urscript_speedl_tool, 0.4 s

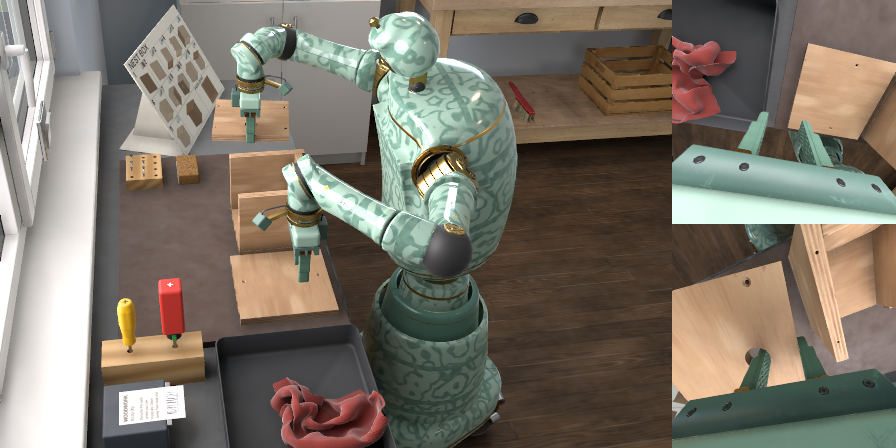R -149 1012 1723, -1 100 -1, 6 -1 -100, 37. L -8 1028 1240, 0 100 0, -17 0 99, 44. Base. Camera 1215, 3 59 80, 100 -6 0

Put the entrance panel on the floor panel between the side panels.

speedl(in_tool([0.038, 0.085, -0.025, 0.00, -0.01, 0.72]), a=5) # right
rq_move(254) # right
speedl(in_tool([0.000, 0.000, 0.000, 0.00, 0.00, 0.00]), a=5) # left
rq_move(153) # left
set_base([0.000, 0.000, 0.000])
